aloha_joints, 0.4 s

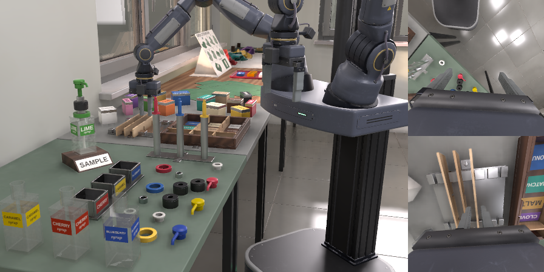R joints 30 49 1 77 -26 47 -58, 504 -448 70, 0 0 -100, -71 70 0, 22. L joints -4 16 -2 109 -23 58 15, 409 237 259, 0 0 -100, 0 100 0, 110. Torso joints 530. Base. Camera 1134 1141 495, -46 -84 -29, -87 49 0
[-0.073, 0.276, -0.037, 1.907, -0.404, 1.011, 0.263, 1.00, 0.523, 0.849, 0.022, 1.350, -0.447, 0.814, -1.014, 0.20, 0.530, 0.000, 0.000, 0.000]

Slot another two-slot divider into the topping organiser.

[-0.073, 0.275, -0.037, 1.908, -0.404, 1.011, 0.263, 1.00, 0.535, 0.928, 0.009, 1.330, -0.459, 0.753, -1.006, 0.20, 0.530, 0.000, 0.000, 0.000]
